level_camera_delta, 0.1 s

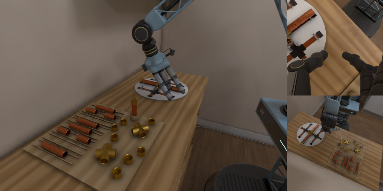R 110 326 716, 40 91 6, 28 -6 -96, 37, tips 0 -31 176, 30 123 159, 0 29 178, -30 119 162. Base. Camera 437, 0 47 88, 100 -1 0

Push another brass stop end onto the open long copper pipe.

R475483444506469485499t500500500i500502498m500500500r500504496 B500500500
